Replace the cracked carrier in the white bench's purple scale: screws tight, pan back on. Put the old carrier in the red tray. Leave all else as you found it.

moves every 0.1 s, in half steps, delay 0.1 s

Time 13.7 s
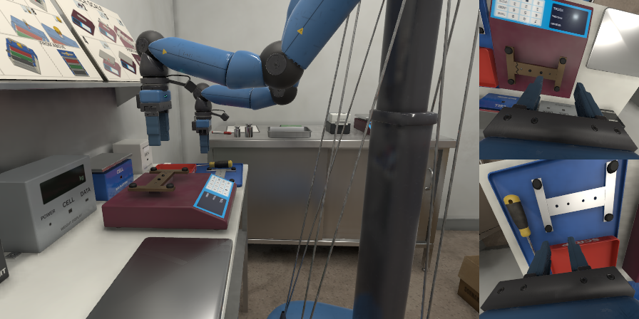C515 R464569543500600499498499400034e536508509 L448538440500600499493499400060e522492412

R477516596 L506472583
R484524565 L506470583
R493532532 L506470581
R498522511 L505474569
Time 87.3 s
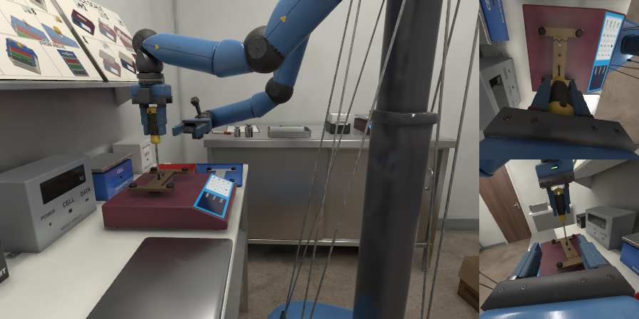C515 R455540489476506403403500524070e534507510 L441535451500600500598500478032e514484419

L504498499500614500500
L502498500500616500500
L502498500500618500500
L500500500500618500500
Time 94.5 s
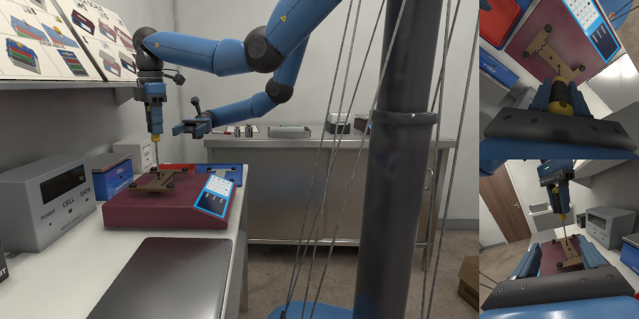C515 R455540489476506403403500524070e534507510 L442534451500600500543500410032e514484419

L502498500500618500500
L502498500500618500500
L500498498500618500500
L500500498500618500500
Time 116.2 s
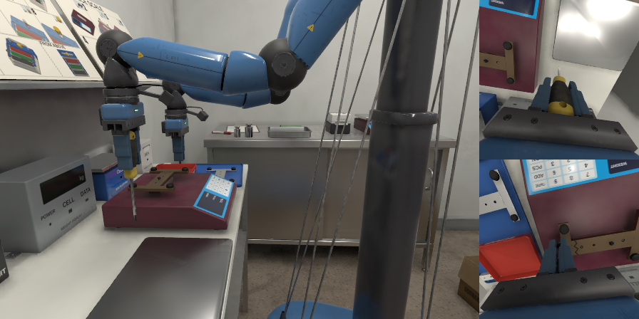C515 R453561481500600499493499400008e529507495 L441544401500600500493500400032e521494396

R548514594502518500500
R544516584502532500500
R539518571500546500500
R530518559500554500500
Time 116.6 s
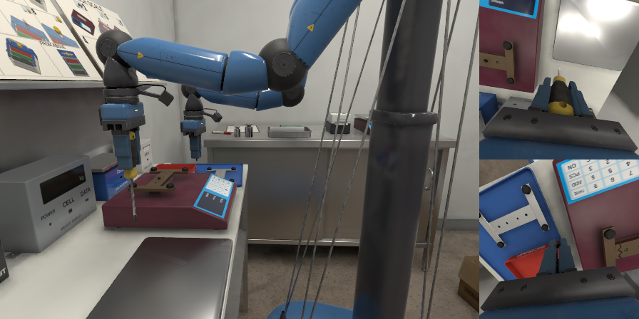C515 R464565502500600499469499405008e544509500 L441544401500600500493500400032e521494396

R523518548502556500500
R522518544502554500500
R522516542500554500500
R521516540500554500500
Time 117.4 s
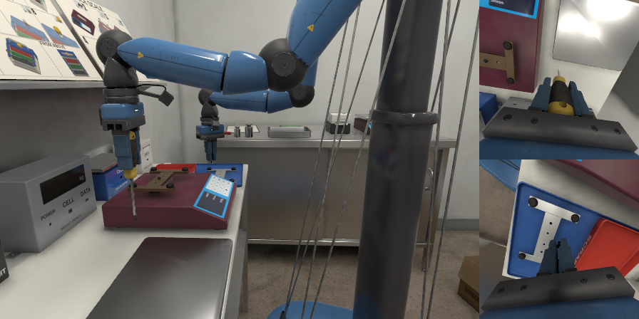C515 R474573522500600500408500460008e551510501 L441544401500600500493500400032e521494396

R522518544502552500500
R522522542502550500500
R521528536500544500500
R514536524500528502500
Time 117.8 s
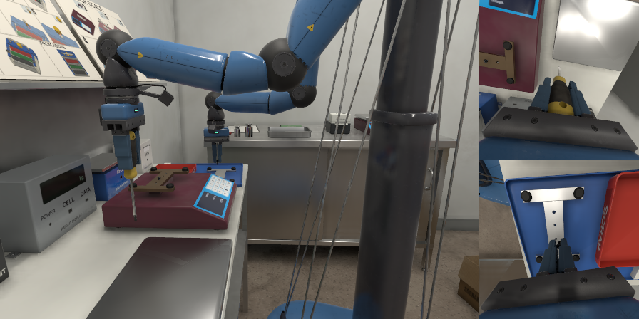C515 R478577530500600500400500494008e552510501 L441544401500600500493500400032e521494396

R504542509
R500526502
R500508500
R500500500500500500500
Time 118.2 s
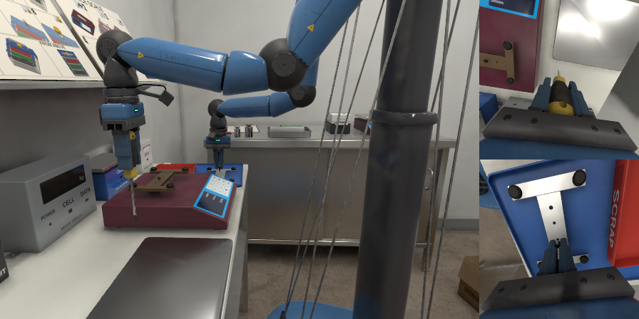C515 R479584532500600500400500502008e551510501 L441544401500600500493500400032e521494396

hold
R502500500
R504506499
R504514499
R502516500
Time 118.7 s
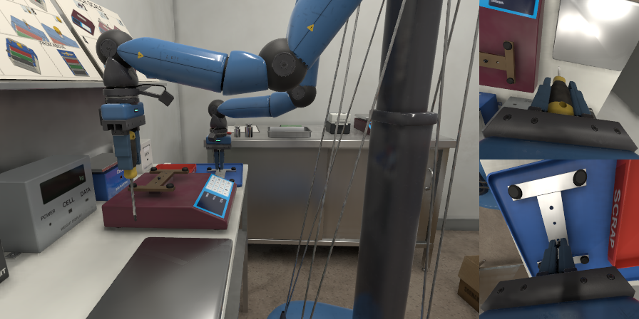C515 R479585532500600500400500502008e551510501 L441544401500600500493500400032e521494396

R500514500
hold
R502502500
hold
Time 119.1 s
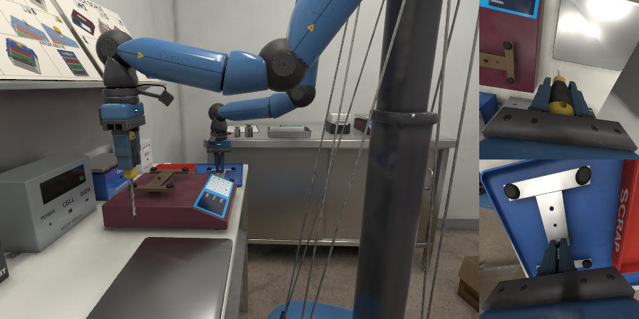C515 R480587532500600500400500502008e551510501 L441544401500600500493500400032e521494396

hold
R500502500
R500506500500500500514
R500506500
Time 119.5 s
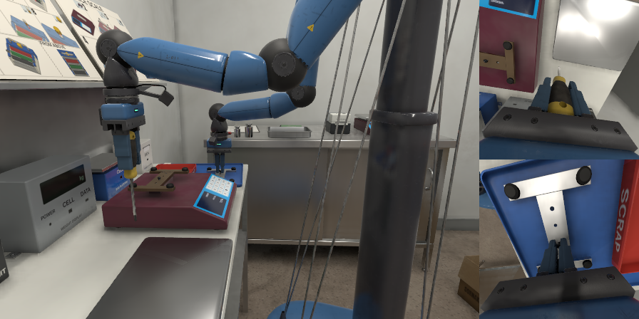C515 R480588532500600500400500502008e551510501 L441544401500600500493500400032e521494396

hold
hold
hold
hold
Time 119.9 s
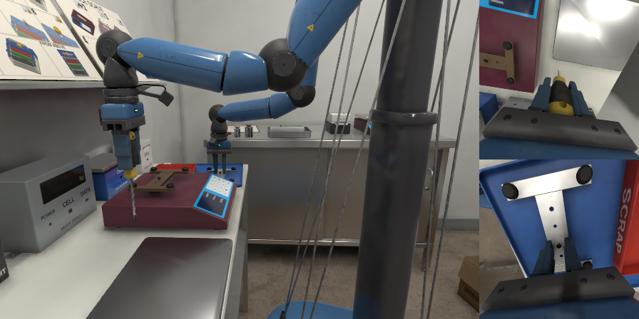C515 R480589532500600500400500502022e551510501 L441544401500600500493500400032e521494396

R500494500
R500472500
R499450496
R491436477
R479432453
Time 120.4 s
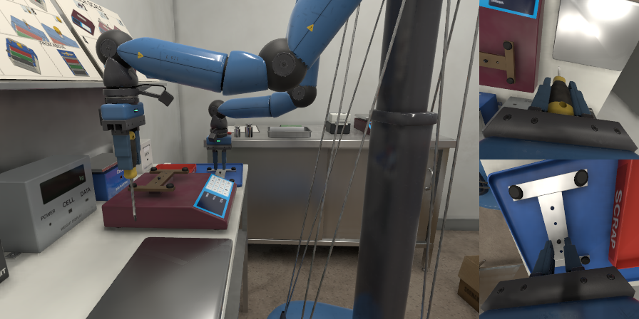C515 R479581531500600500400500502022e553510500 L441544401500600500493500400032e521494396

R468444431
R461460419
R458466413
R457468409
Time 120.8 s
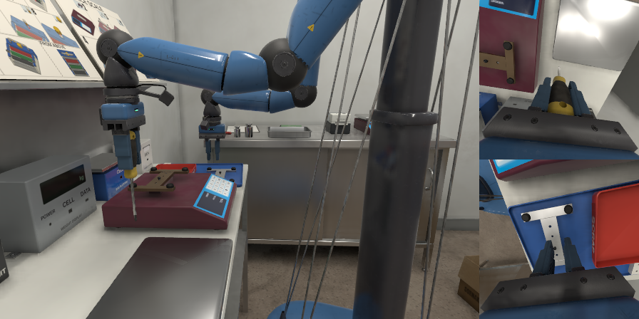C515 R473571518500600501400500502022e551510500 L441544401500600500493500400032e521494396

R457470409
R457474409
R458478407498502500500
R456482407
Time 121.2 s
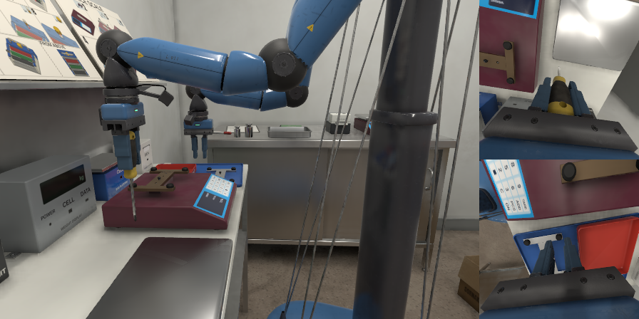C515 R464564498500600501400500502022e544509500 L441544401500600500493500400032e521494396

R456488407500502500500
R456492405500504500500
R456492405498504500500
R456492407498504500500
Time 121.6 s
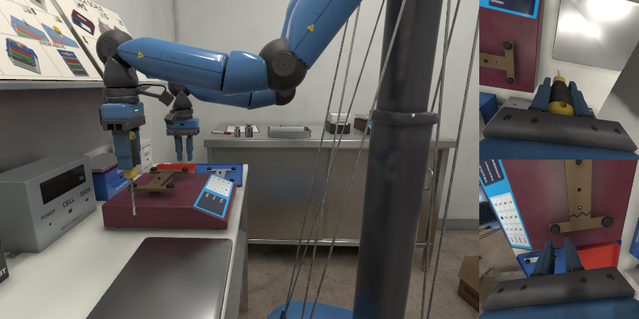C515 R454561478500600501400500504022e532507495 L441544401500600500493500400032e521494396

R457492409
R460492415498502500500
R470492431
R479494451498502500500
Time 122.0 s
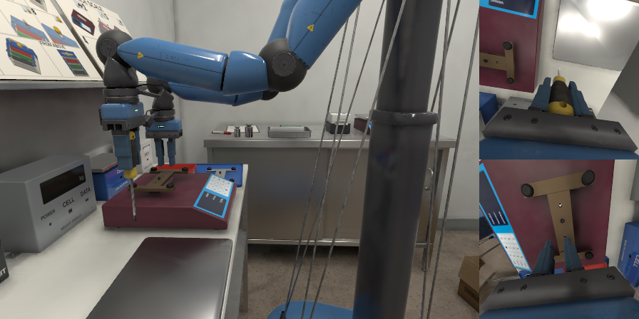C515 R445560458500600501400500506022e519502486 L441544401500600500493500400032e521494396

R488496476
hold
hold
hold
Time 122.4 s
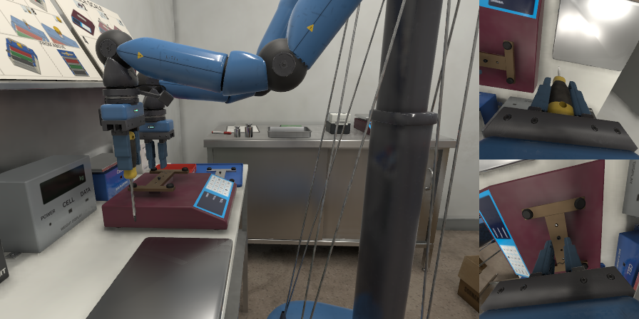C515 R441559451500600500400500507022e515499483 L441544400500600500493500400032e521494396

hold
R500522500
R500542502
R500540502
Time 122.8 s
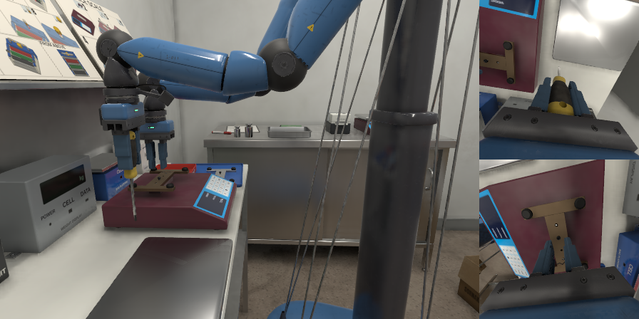C515 R441561451500600500400500507022e515499483 L441544401500600500493500400032e521494396

R500530502
R500516500
hold
R502498500
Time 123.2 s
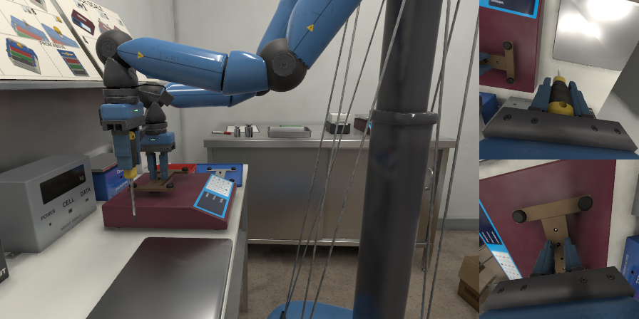C515 R441568452500600500400500507022e514499483 L441544401500600500493500400032e521494396

R502498500500500500478
hold
hold
hold
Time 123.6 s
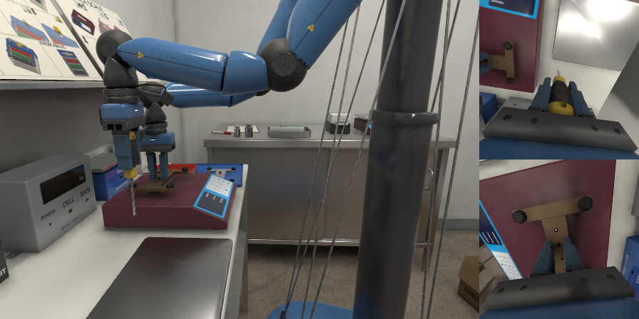C515 R441568451500600500400500507022e514499483 L441544401500600500493500400032e521494396

hold
hold
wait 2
R500490500
R500480500
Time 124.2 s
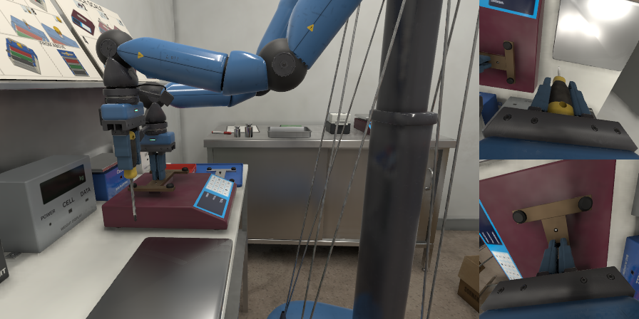C515 R441568451500600500400500507008e514499483 L441544401500600500493500400032e521494396

R502476502
R502478502
R500488500
R500496500
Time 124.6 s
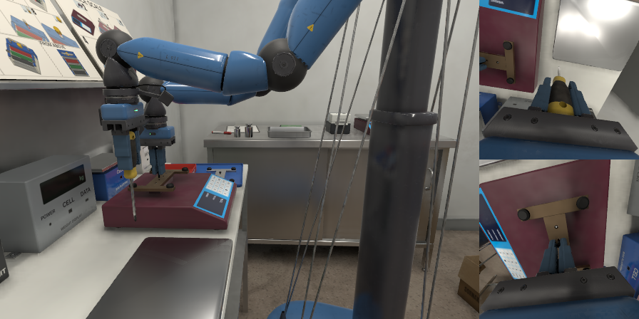C515 R442563452500600500400500507008e515500483 L441544401500600500493500400032e521494396

hold
hold
R509486514
R518476533
R532484560
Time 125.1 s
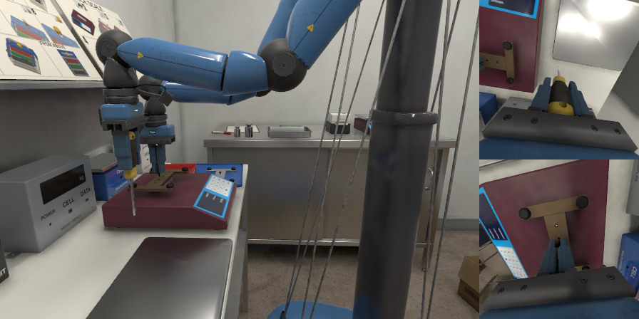C515 R442562453500600500400500507008e516500484 L441544400500600500493500400032e521494396

R545500582
R550508593
R550508595
R550508593
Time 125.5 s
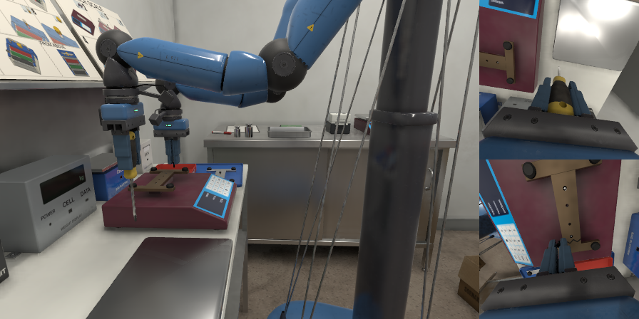C515 R451560469500600499400500507008e527506492 L441544401500600500493500400032e521494396

R550508593
R550512593
R549518591
R547526590502498500500
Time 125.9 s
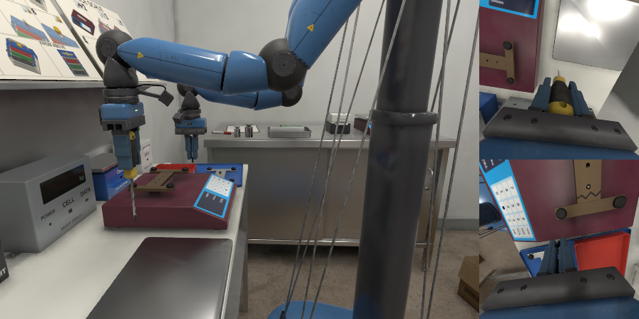C515 R462563490500600499400500507008e541509498 L441544401500600500493500400032e521494396

R547532590502496500500
R547538588502496500500
R544542584502496500500
R540546577502496500500
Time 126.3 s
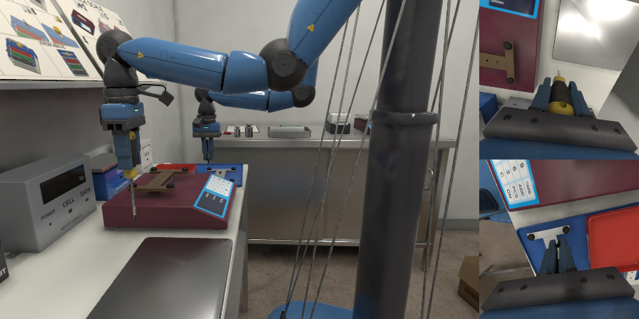C515 R472569509500600499400500505008e552510500 L441544401500600500493500400032e521494396

R533548562502496500500
R521548536
R507544515
R501526504
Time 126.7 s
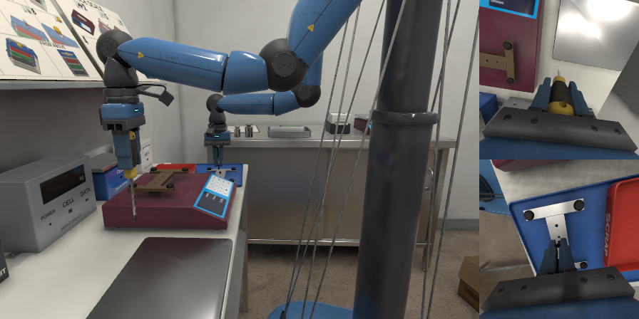C515 R480580522501600500400501503008e555510499 L441544401500600500493500400032e521494396

hold
hold
hold
R500508500
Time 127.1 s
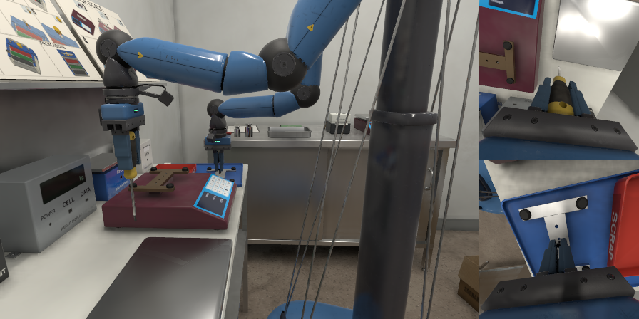C515 R480583523500600500400500503008e555510500 L441544401500600500493500400032e521494396

R498518500
R498518500
R500514500
hold
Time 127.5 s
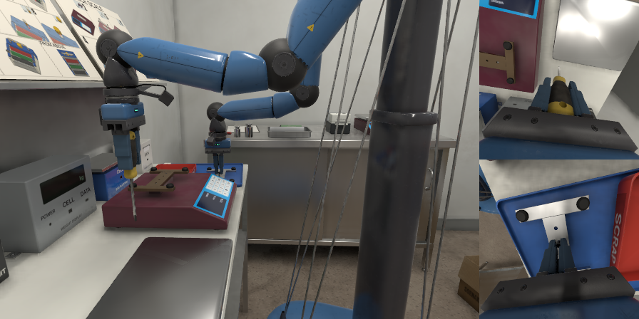C515 R479586523500600500400500503008e554510500 L441544401500600500493500400032e521494396

R502502500
hold
hold
R500504500
R500506500500500500514
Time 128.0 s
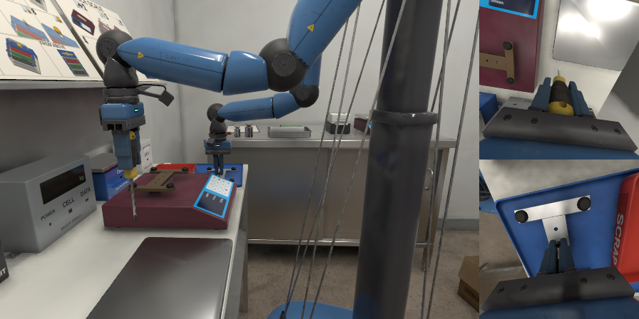C515 R479588523501600500400501503008e553510500 L441544401500600500493500400032e521494396

R500504500
hold
hold
R500496502
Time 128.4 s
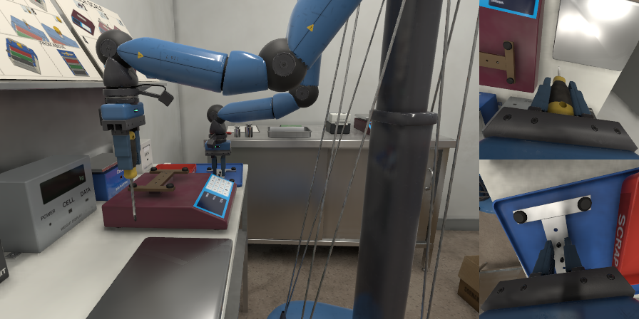C515 R479588523500600500400500503022e553510500 L441544401500600500493500400032e521494396

R500474502
R499448496
R489434478
R476430458
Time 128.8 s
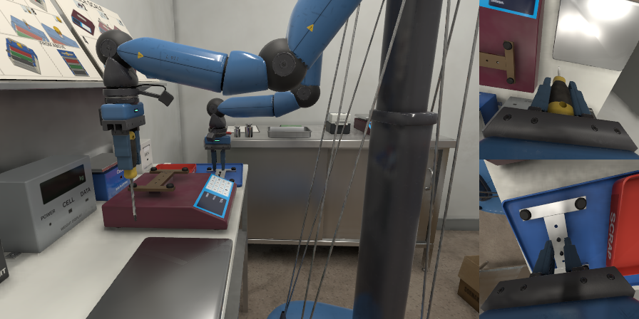C515 R479581522500600500400500503022e555510500 L441544401500600500493500400032e521494396

R465438438
R458454423
R454464416
R452466415498500500536
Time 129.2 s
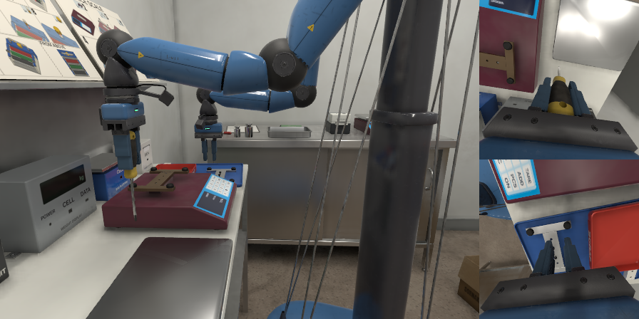C515 R471568508500600501400500503022e551510500 L441544401500600500493500400032e521494396

R452472415
R453480412498502500500
R451486411
R451492411500502500500
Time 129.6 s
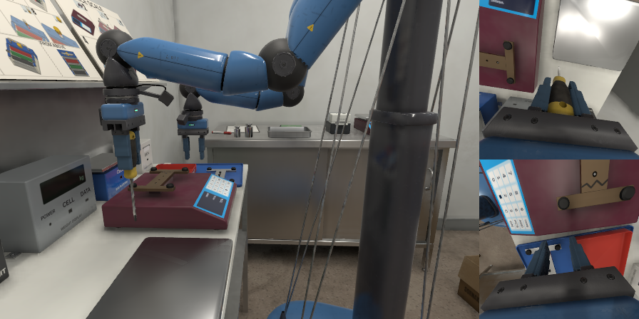C515 R460563489500600500400500503046e541509499 L441544401500600500493500400032e521494396

R451496411500504500500
R451496411498504500500
R451496413
R455496418498502500500
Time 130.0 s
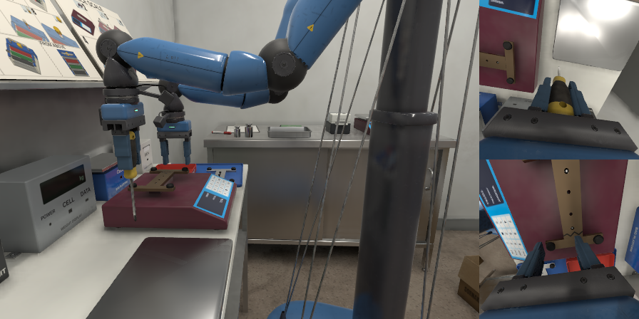C515 R449562469500600501400500506058e528506492 L441544401500600500493500400032e521494396

R465496434
R475496454498502500500
R488498476
hold
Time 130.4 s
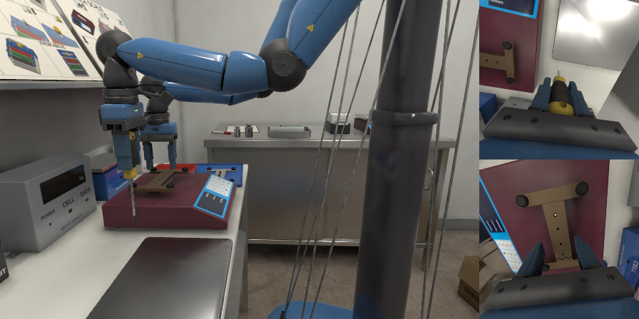C515 R442562456500600500400500507058e517501485 L441544400500600500493500400032e521494396

R500498502500500502500
R500498502
hold
R500502500
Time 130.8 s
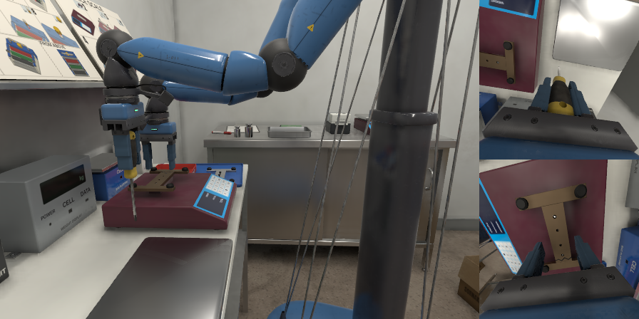C515 R442561456500600500400500507058e516501485 L441544401500600500493500400032e521494396

R500518500
R500534502
R500538502
R498532500
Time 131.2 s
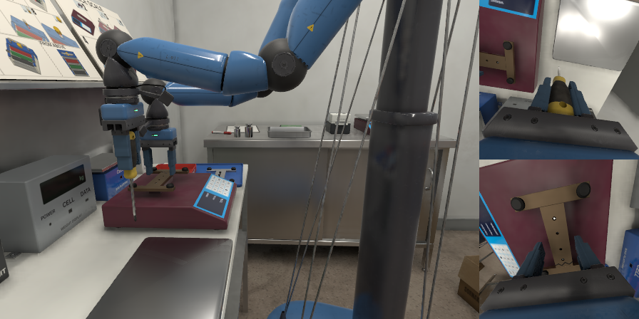C515 R442567456500600500400500507058e516501485 L441544400500600500493500400032e521494396

R500518500
hold
hold
R500498500500500500460
R500500500500500500460
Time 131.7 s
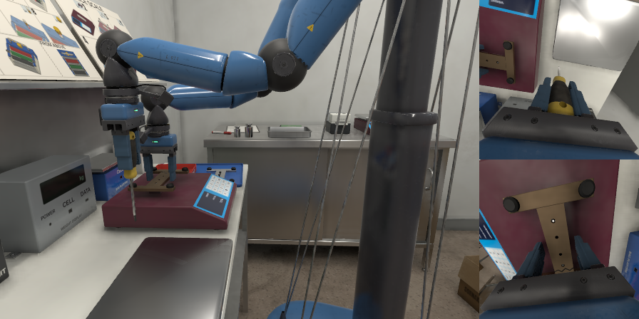C515 R442570456500600500400500507058e516500485 L441544401500600500493500400032e521494396

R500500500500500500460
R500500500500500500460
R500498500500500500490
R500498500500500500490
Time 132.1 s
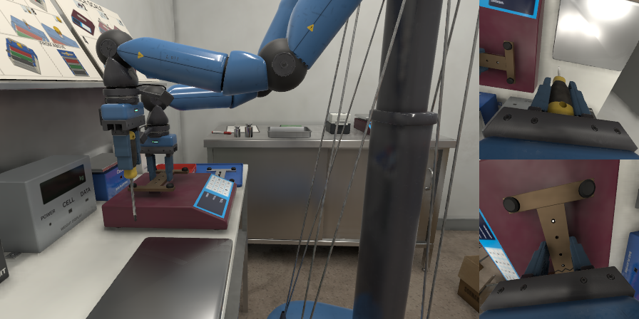C515 R442570456500600500400500507040e516500485 L441544401500600500493500400032e521494396

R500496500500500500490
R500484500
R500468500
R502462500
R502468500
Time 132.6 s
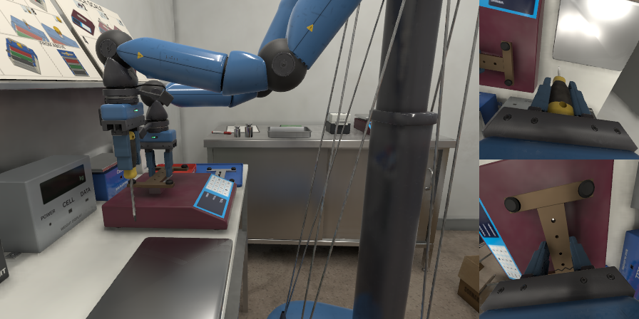C515 R441566456500600500400500507040e516500485 L441544401500600500493500400032e521494396

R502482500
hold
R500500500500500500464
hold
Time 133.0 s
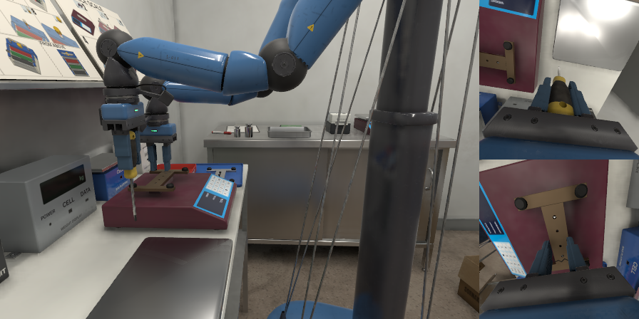C515 R442563456500600500400500507016e516501485 L441544401500600500493500400032e521494396

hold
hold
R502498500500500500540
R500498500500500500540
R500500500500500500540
